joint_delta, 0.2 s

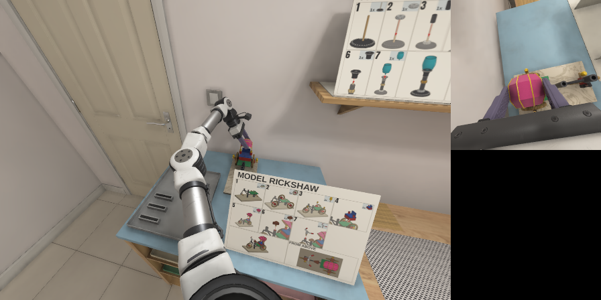R joints -34 91 80 47 63 92 78, 904 2 176, -5 -55 -83, -100 7 0, 62. Torso joints 662. Base. Head 9 38. Camera 255 13 627, 78 12 -62, 16 -99 0

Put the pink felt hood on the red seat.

R500499501501501499500538 B500500500
